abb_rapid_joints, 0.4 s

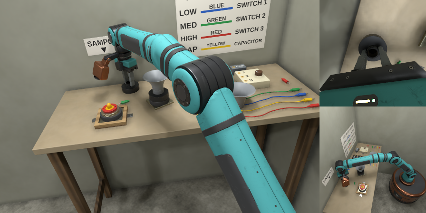R joints -15 39 54 0 86 -105, 989 254 40, 0 0 -100, -86 -50 0, 34. Camera 9 295 514, 83 -14 -55, -24 -96 -11
MoveAbsJ [-15.3,38.8,54.3,-0.1,86.4,-104.9], vmax, fine, tool0;
g_MoveTo 33.7;

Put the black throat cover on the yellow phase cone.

MoveAbsJ [-15.4,38.8,53.4,-0.1,87.4,-105.8], vmax, fine, tool0;
g_MoveTo 0.0;
